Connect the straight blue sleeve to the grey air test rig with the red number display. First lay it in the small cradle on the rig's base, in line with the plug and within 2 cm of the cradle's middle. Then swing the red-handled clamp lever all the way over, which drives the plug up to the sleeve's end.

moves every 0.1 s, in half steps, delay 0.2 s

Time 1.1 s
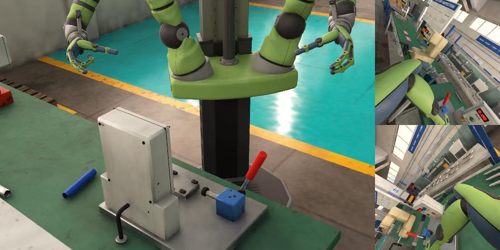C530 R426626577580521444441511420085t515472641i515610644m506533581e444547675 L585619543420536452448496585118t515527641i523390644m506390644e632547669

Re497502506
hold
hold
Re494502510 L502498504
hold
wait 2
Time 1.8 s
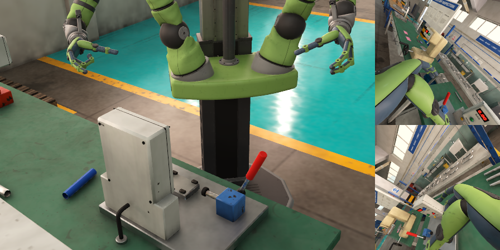C530 R426626577580521444441511420085t515472641i515610644m506533581e444547676 L585619543420536452448496585118t515527641i523390644m506390644e632547669

Re494502510
hold
hold
Re491502514
hold
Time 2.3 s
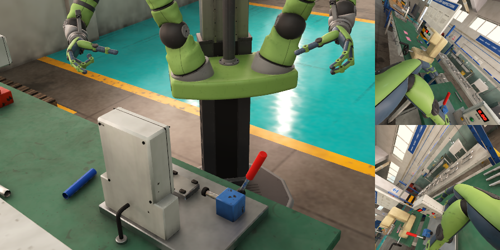C530 R426626577580521444441511420085t515472641i515610644m506533581e443547677 L585619543420536452448496585118t515527641i523390644m506390644e632547669

Re490504515
hold
Re489506517
hold
Re486506521
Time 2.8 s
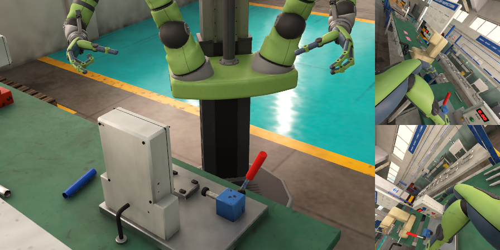C530 R426626577580521444441511420085t515472641i515610644m506533581e441548679 L585619543420536452448496585118t515527641i523390644m506390644e632547669

Re485506524
Re483508527
Re481510528
Re477514533
Re473516539
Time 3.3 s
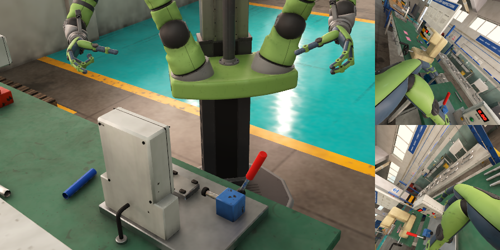C530 R426625577580521444441511420085t515472641i515610644m506533581e439549683 L585619543420536452448496585118t515527641i523390644m506390644e632547669

Re468520546
Re465526553
Re459532558
Re454538563
Re451544565
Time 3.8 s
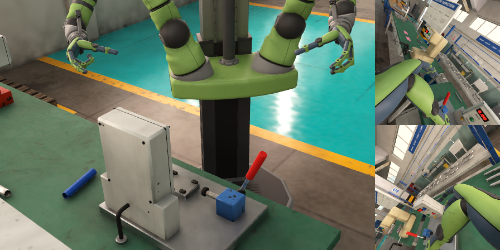C530 R426625577580521444441511420085t515472641i515610644m506533581e434552690 L585619543420536452448496585118t515527641i523390644m506390644e632547669

Re450548563
Re450552563
Re451556560
Re453558557
Re455558551
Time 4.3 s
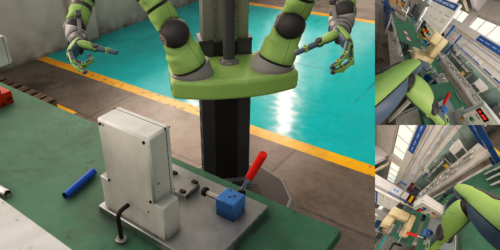C530 R426626577580521444441511420085t515472641i515610644m506533581e425560702 L585619543420536452448496585118t515527641i523390644m506390644e632547669

Re457558548
Re459558542
Re462556539
Re466554534
Re469552530
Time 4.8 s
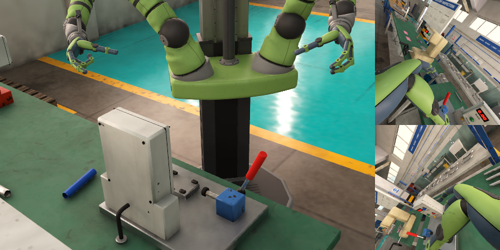C530 R426626577580521444441511420085t515472641i515610644m506533581e416572712 L585619543420536452448496585118t515527641i523390644m506390644e632547669

Re471550527
Re474546523
Rt500502501i500498500e476544519
R499506498503506501500t500507502i500493500
R496518493505514502500t500511502i500488500e482536514
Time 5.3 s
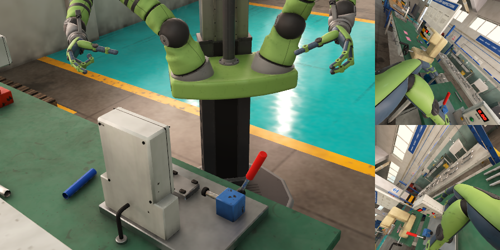C530 R426626577580521444441511420085t515472641i515610644m506533581e409582718 L585619543420536452448496585118t515527641i523390644m506390644e632547669

R495530487509524504500t500510502i500488500
R492540481512530505500t500508502i500488500
R493544479514534506500t500510500i500488500
R492548477514536506500i500488500
R492548477514536506500t500505499i500488500
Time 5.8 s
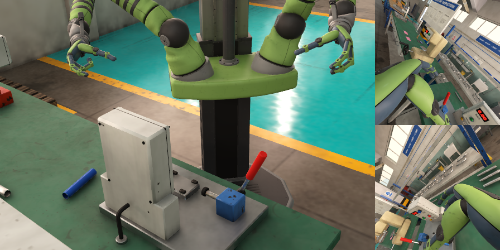C530 R425630575574524437433513427064t515485644i515595644m506533581e405589720 L585619543420536452448496585118t515527641i523390644m506390644e632547669

R492548477514536506500t500505501i500488500
R492548477514536506500i500495500
R492548477516536505500t500508499i500495500
R492548477517536507500t500506500
R493548474515536508500t500510501
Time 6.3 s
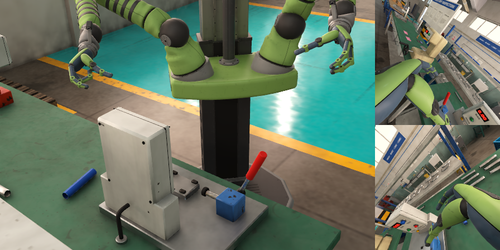C530 R422640569557533424418517446045t515495645i515576644m506533581e398600718 L585619543420536452448496585118t515527641i523390644m506390644e632547669

R493548474515538508500t499502501i500497500e469512424
R493548474514538506500t499502500i500496499m500500497e470508414
R493548474514538506500t499504500i500501500m501500500e475498407
R493548474514536506500t500504500i500502500m500500501e482490398
R494548472515536508500t500501500i500501500e486486389
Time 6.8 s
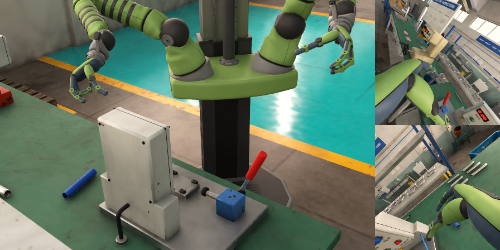C530 R419650563536543417407518469035t515502646i515571644m506534580e392604706 L585619543420536452448496585118t515527641i523390644m506390644e632547669

R494546472515536508500t499502501i500497500m500499498e491486385
R494546472516536505500t499501500i500500501m500499500e494490383
R492546472516536505500t499504501i500498500m500499499e498498381
R492548472516538505500t499502500i500502500m500499501
R492548472515538508500
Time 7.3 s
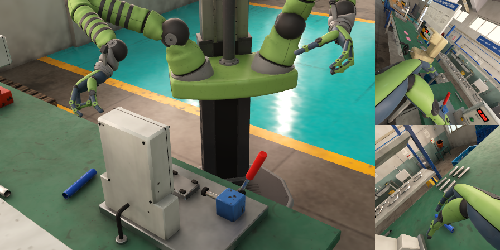C530 R416660558514552416402516494032t516506646i515571644m506534580e389602685 L585619543420536452448496585118t515527641i523390644m506390644e632547669

R493548470515538508500
R493550470515536508500
R492552468514536506500
R492556468516536505500
R490564464516536505500
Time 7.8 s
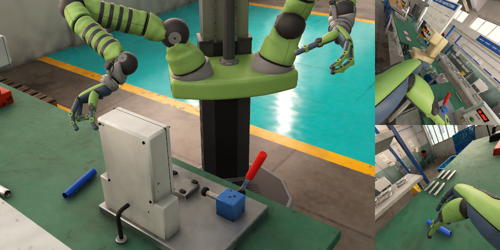C530 R413671552491561421403512520032t515507646i515573644m506534580e390605662 L585619543420536452448496585118t515527641i523390644m506390644e632547669

R491572462517536507500
R487578459514534506500
R487580459513532507500
R487576464510526506500
R489570470509520504500
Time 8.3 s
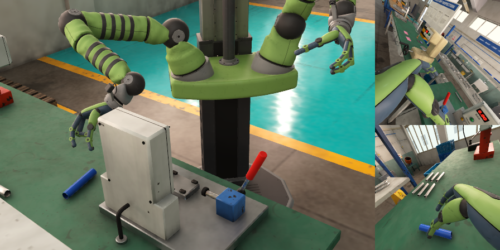C530 R409684545472568432410505543032t515507646i515573644m506534580e393615640 L585619543420536452448496585118t515527641i523390644m506390644e632547669

R491556475506514503500
R492544481
R496528488
R497514495500502500500
R500504500
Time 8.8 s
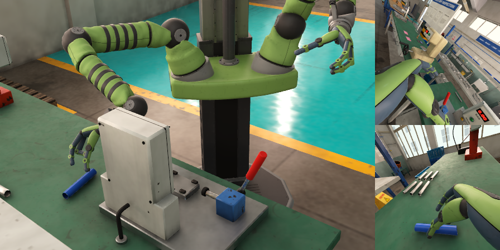C530 R406697539461571441417500555032t515507646i515573644m506534580e397627628 L585619543420536452448496585118t515527641i523390644m506390644e632547669

hold
hold
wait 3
R502494504
hold
hold
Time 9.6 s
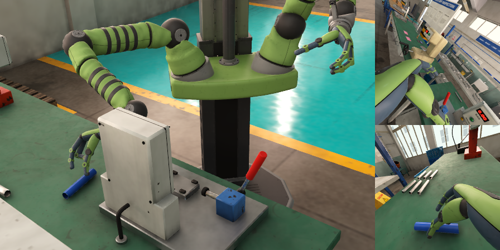C530 R406700538461571441417500556032t515507646i515573644m506534580e398628627 L585619543420536452448496585118t515527641i523390644m506390644e632547669

hold
hold
R499516498t499504500i500495500
R498534492
R497548490t499504500i500495500
R499548489t499505500i500495500
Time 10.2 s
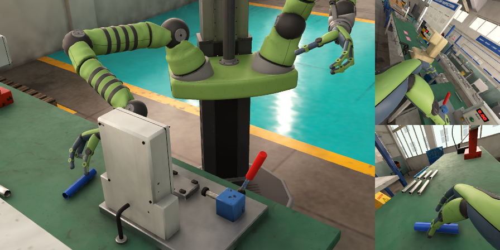C530 R406700538461571441417500556029t516508646i515570644m506534580e398628627 L585619543420536452448496585118t515527641i523390644m506390644e632547669

R498544492t499505500i500495500
R499538494t499505500i500495500
R500530496t499505500i500495500
R499524498t499505500i500495500
R500514500t499505500i500495500
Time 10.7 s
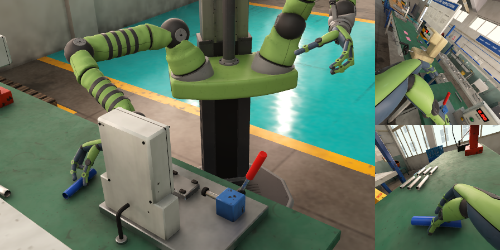C530 R405709536461571441417500556020t516514646i515563644m506534580e399634625 L585619543420536452448496585118t515527641i523390644m506390644e632547669

Rt499505500i500495500
R501504502t499500500i500497500
Rt499507500i501493497m501499499
Rt499515501i501486494m501500496
Rt500522500i502482492
Rm500500496
Ri502482492m500500496
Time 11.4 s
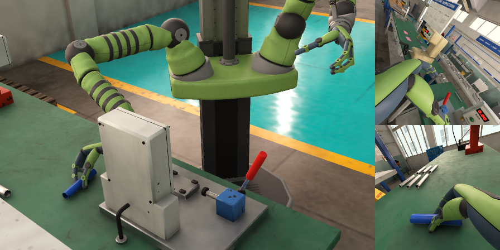C530 R405711536461571441417500556013t516518647i515557644m507535579e399636624 L585619543420536452448496585118t515527641i523390644m506390644e632547669

Rt499520500i502481492m500500496
Rt499519500m500500496
hold
Rm500500496
R499500503 Lt500498501i500503500m500503500
R499482503m501500496 Lt500493502i500508500m500508500
R499460503500498500500 Lt500489502i500512500m500512500
R499428503500496500500m500500496 Lt500490502i500512500m500512500
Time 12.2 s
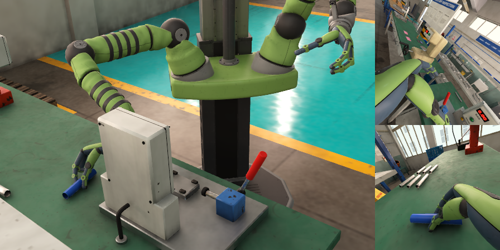C530 R405711536460570441417500556012t517519647i516558644m506536572e399637624 L586619543420536452448496585118t515526641i523392644m506392644e632547669

R501398502t500512501i501486495 Lt500492502i500512500m500512500
R505376504500494500500t499510501i500488496 Lt500490500i500512500m500512500
R512364505500490500500t500512500i501486494m501501496 Li500512500m500512500
R535366511500482500500t500514500i502483494 Li500512500m500512500
R563382516500472500500t500516500i502482493m501500497 Lt500495498i500512500m500512500
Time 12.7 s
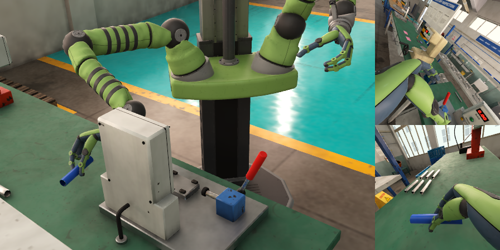C530 R405696536462571440416500554012t516520647i515558644m506536570e398628627 L585619543420536452448496585082t515510645i523413644m506412644e632547669

R595414522500464500500t500518500i502480492 Lt500491500i500505500m500505500
R618450526500458500500 Lt500491501i500504500m500505500
R631476530500454500500 Lt500489502
R638490529500452500500 L499500498t500499500m500501500
R638494526500450500500 L491510482502502499500t500494501i500506499m500503499
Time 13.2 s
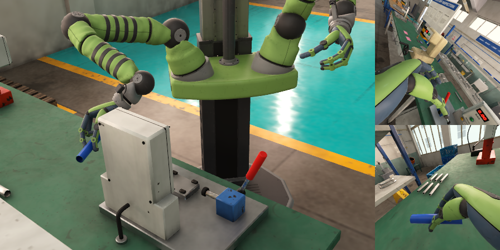C530 R421678539475571434407500536012t516520647i515558644m507537568e398614632 L585619543420536452448496585060t515500645i523425644m506425644e632547669

R636498521500450500500 L479524461505506497500t500498500i500501500m501500500
R628498511500448500500 L464542433508510494500t500496500i500499500m500499500
R623498500500448500500 L453558412511512492500t500495501i500501500m500501500
R612498488500448500500 L446566398513514491500t500487502i499507498m500504499
R603498477500448500500 L439570390515516490500t500499500i500499500m500500501
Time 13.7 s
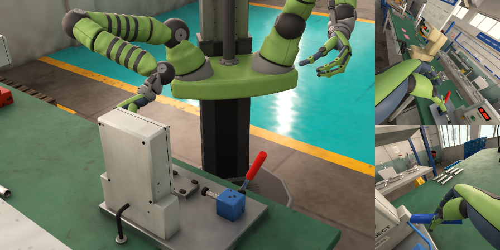C530 R448678542498571429400500503012t516520647i515558644m507537568e400611630 L582623536419539456451495587052t515494646i523428644m506427643e631549663

R594496464500448500500 L437574386514516488500m500498501
R583496456499450498500 L438572388514516488500e507588367
R565496456499458498500 L449562405511512492500e518586389
R547496464499466498500 L462546425510508493500e520576414
R533496469500474500500 L473532442506506494500
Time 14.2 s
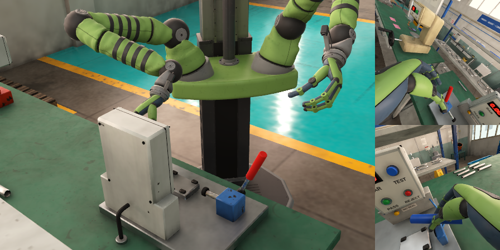C530 R468678536521571433405500470012t516520647i515558644m507537568e402610627 L570638515418548470460489591049t515491646i523427644m506427644e629560637

R526496473498478501500 L477526449504504495500
R525498471498478501500 L475528450504506495500
R531498461499474498500 L462540441506508494500
R538498448499468498500 L448552432510510493500
R542502443499464498500 L437560432510510493500
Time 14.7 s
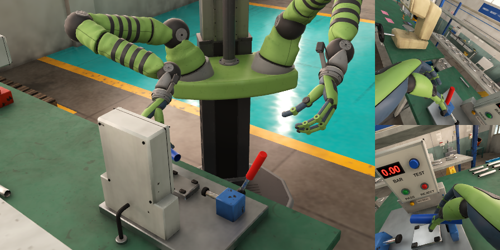C530 R475678530533571438412500453012t516520647i515558644m507537568e403611626 L564645504418553476464486592050t515492646i523427644m506427644e627570624

R542510446500464500500 L433560438510508493500
R534524457500470500500 L436554452506506494500
R527536470500476500500 L442546467
R517542482498484501500 L451536481502502499500
R510538493498490501500 L462528488502502499500
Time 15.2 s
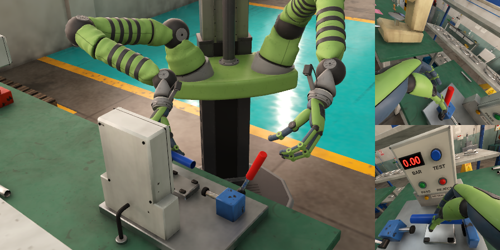C530 R483680520546571447424500435012t516520647i515558644m507537568e404614623 L552657492419557485470482593050t515492646i523427644m506427644e606579611

R505526497 L477516494
L488508499
L496502502
hold
hold
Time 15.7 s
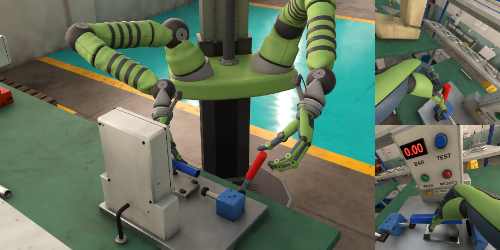C530 R485686518549571449428500431012t516520647i515558644m507537568e404620621 L546662490420558487471481594050t515492646i523427644m506427644e600585607

hold
hold
hold
Rt498517500 L505496504
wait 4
R501512502500502500500
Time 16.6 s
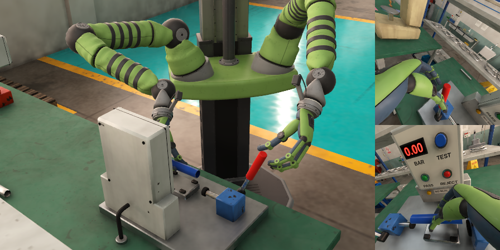C530 R485686518549571449428500431012t516521647i515558644m507537568e403620621 L546661490420558486470481594050t515492646i523427644m506427644e600585607

R501526502500504500500
R501538502 L502498504
R500540500500504500500
R501538502500504500500
R503536501
R503530501
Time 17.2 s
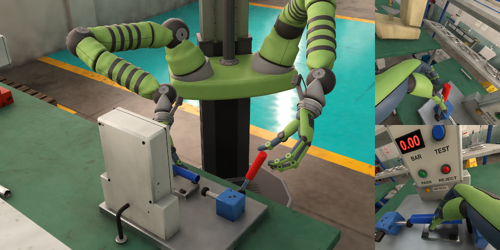C530 R485691518548571448426500432012t516521647i515558644m507537568e404624619 L546662490420558486470481594050t515492646i523427644m506427644e600585607

R501524502
R501518502
R501514502
hold
hold
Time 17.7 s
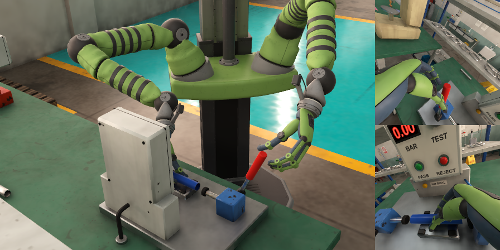C530 R485698518547571448426500433012t516521647i515558644m507537568e404629618 L546661490420558486470481594050t515492646i523427644m506427644e600585607

R502500504
hold
hold
Rt499508500i501490496m500500499
R501498502t500499500i500499500m500500499
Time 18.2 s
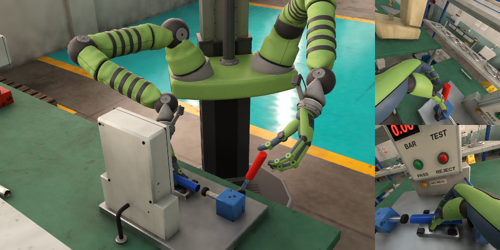C530 R485699518547571447426500433012t516521647i515558644m507537568e404630618 L546661490420558486470481594050t515492646i523427644m506427644e600585607

R501496502i500501500m500500499
R501492502t500499500i500501500
R501478502t499499500i500502499
R502460504t499498500i500502499
R501434506t499490499i500511499m500500502
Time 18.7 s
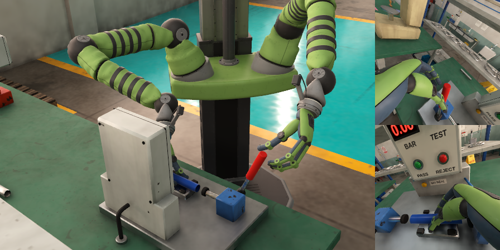C530 R484699518547571448426500433015t517518647i515560645m506536568e404630618 L546662490420558486470481594050t515492646i523427644m506427644e600585607

R497414511t499485498i500515500m500498508
R488398529t499487498i500513500
R476394549t499494499m500500505
R464406573t499500500m500500503
R456422587t499501500m500500503
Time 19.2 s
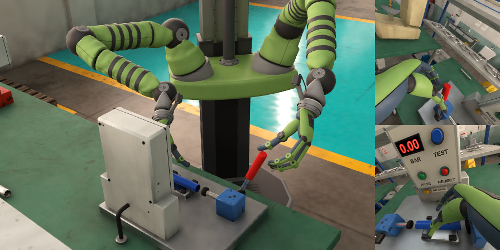C530 R484687519547571447425500433035t516505646i515575644m506535575e403621621 L546661490420558486470481594050t515492646i523427644m506427644e600585607

R456440591e468436598
R457452586m500500502e472444596
R462462577
R468468567m500499502
R473474555
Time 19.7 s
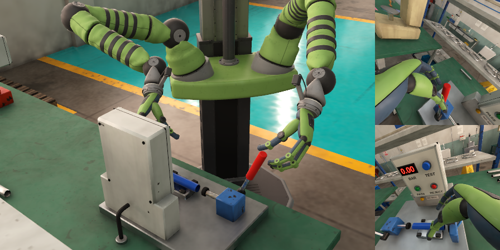C530 R476672534547571447425500433037t515504646i515577644m506535578e398605638 L546661490420558487471481594050t515492646i523427644m506427644e600585607

R481478544
R486486530
Rm500499502
hold
hold
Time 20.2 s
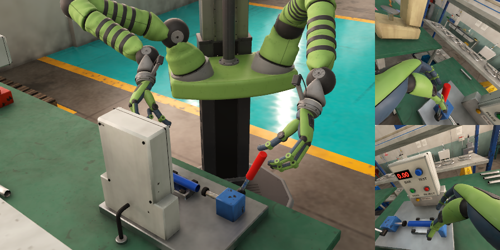C530 R470667544547571447425500433037t515504646i515577644m506535579e396598651 L546661490420558487471481594050t515492646i523427644m506427644e600585607

hold
L491508500t500495500i500505500m500506499
L478516496
L468524495t500495500i500505500m500505500
L468524495t499495500i500505500m500504500
L473520496t499495500m500505500
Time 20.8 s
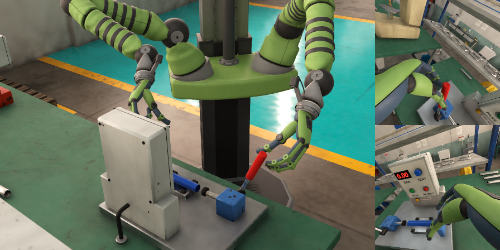C530 R470667545547571448426500433037t515504646i515577644m506534580e395597652 L544663489420558487471481594039t515486646i523432644m506432643e599585606

L480516497t500495500i500505500m500505500
L488508499t500495500i500505500m500505500
L494504501t500495500i500505500m500505500
Lt500501500i500505500m500505500
Lt500501500i500499500m500505500
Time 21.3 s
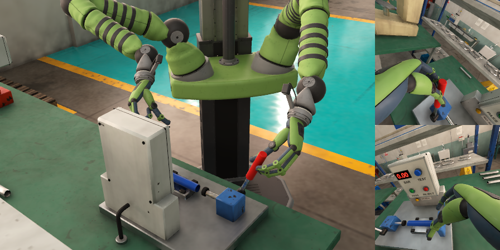C530 R470667545547571448426500433037t515504646i515577644m506534580e395597652 L539667488420558486470481594025t515479647i523439644m506439644e596589604

Lt500494500i499503499m500501499
Lt501481500i499508497m500502498
L493496508496500497500t502471499i498515495m500505497
L487492514494500492500t503471498i498516494m499508497e487486509
L472486524488500486500i497517493m499509496
L455482535482500480500
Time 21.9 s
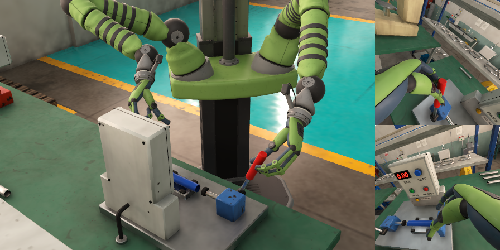C530 R470667545547571448426500433037t515504646i515577644m506534580e395597652 L539667488420558486470482594018t514475647i523441644m506442643e596589604

L447482542482502478500i497519492m500510496
L447490544484502479500
L452492541485502481500e589526489
R501498502 L452492541486502482500e577532486
L444498548482504478500
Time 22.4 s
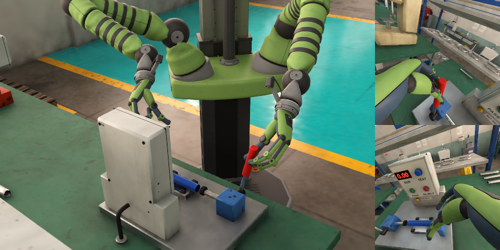C530 R470667545547571448426500433037t515504646i515577644m506534580e395597652 L534665493428566479468495594017t513473647i523441644m506441643e601585607

L433502556477504474500
L425510563475504470500
L423518564474502468500t506476498i497518493
R501498502 L431522557476502472500
L439526548481504476500
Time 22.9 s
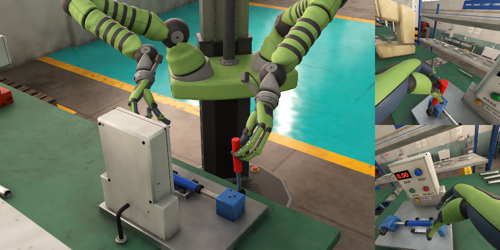C530 R470667545547571448425500433037t515504646i515577644m506534580e395597653 L525664500439573470468513594017t512473647i523441644m506440643e611588605

L453524539486504482500
L461522530491504487500
L473516521t508475498
hold
hold
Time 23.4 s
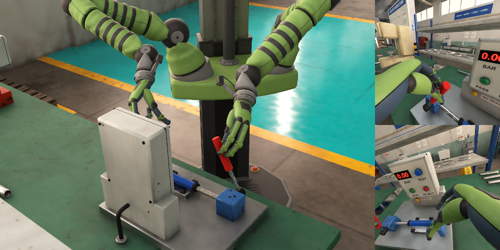C530 R470667545547571448426500433037t515504646i515577644m506534580e396597652 L516668508451577459473531591018t512474647i523443644m506440643e605589604

L489508508503502501500
hold
Lt509474498i497516493
Lt508478498i497514494m500510497
L492504506506502503500t503491500i499506498m500504499
L495502503t500501500i501500500m500500501
L498500501507502505500t500501500i500499500m500499500
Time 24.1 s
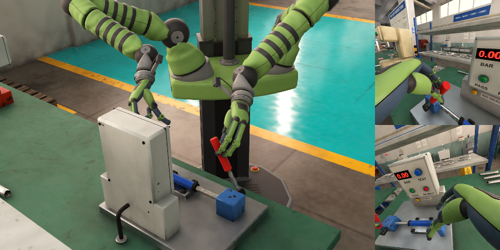C530 R470667545547571448426500433037t515504646i515577644m506534580e396597652 L516669508453577457473534590018t512474647i523442644m506439643e604589604

L502498499507502505500t500502500m500499500
L509488504t501502500i499498499m500499499
L517474511t501505501i500496500m500497500e512476514
L528458523501500502500t503513500i500489500m500490500e523460526
R502498504 L541444535t503517498i500485500m500486500e533446537
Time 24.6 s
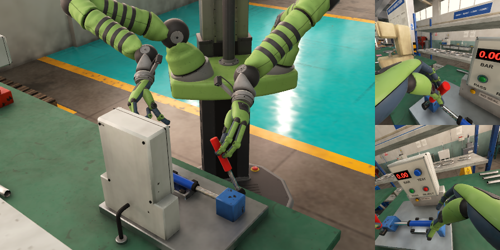C530 R469667545547571448425500433037t515504646i515577644m506534580e395597653 L516668508451578461473529592025t511478647i523439644m506436643e605589604

R502498504 L550436543t503517498i500485500m500486500e542440545
L551438550m500493500e544440549
L548444552e541446548
L544454549e536452547
L538462541
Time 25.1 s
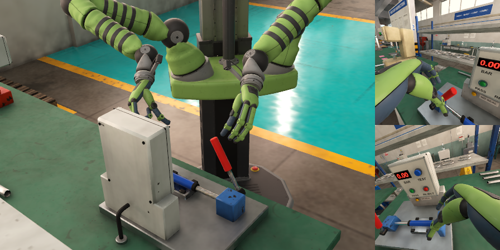C530 R470667545547571448426500433037t515504646i515577644m506534580e395597652 L523658515450577460472529592064t515498646i523420644m506419643e611580611

L530470536
L520480525
hold
L506494508
hold
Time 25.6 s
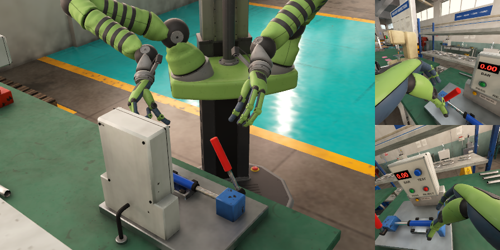C530 R469667545547571448426500433037t515504646i515577644m506534580e395597653 L529652522450577460472529592065t515499646i523420644m506419643e617572619

hold
R504498503
hold
hold
hold
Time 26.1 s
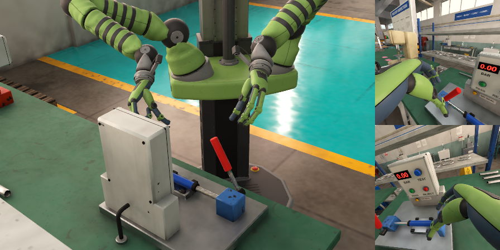C530 R470667545547571448426500433037t515504646i515577644m506534580e395597653 L530652522450577461472529592065t515499646i523420644m506419643e617571620

hold
hold
hold
hold
hold
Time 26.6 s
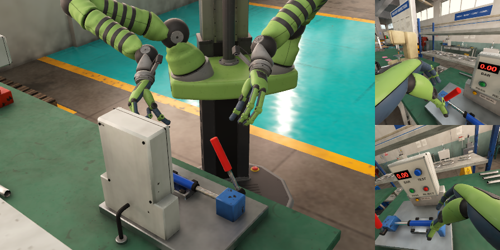C530 R470667545547571448426500433037t515504646i515577644m506534580e395597652 L530652522450577461472529592065t515499646i523420644m506419643e617571620

done
